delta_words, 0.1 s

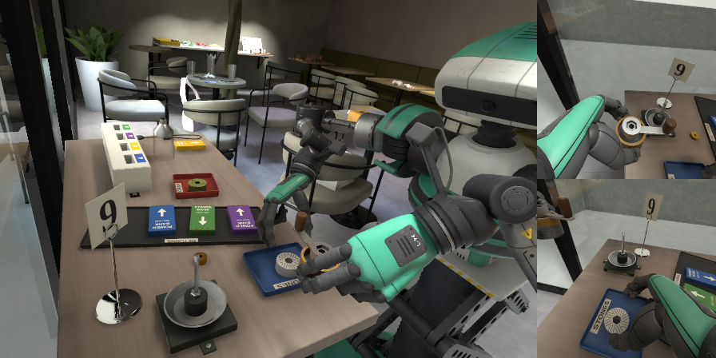R 88 385 538, 20 85 -48, -92 0 -39, 69, tips 15 5 124, 23 89 125, 7 89 125, -10 40 66, -21 39 59. L 105 280 334, -45 76 46, 71 -1 71, 45, tips 15 -16 124, 24 -76 126, 6 -77 125, -10 -43 56, -22 -42 51. Camera 460, 5 43 90, 99 -12 0

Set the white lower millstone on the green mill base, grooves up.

R down 10 near 1 tipaway 0 open 1t500500500m500500500r500500500l500500500 L up 1 close 15t503470493i499515497m500513497r500500500l501501501
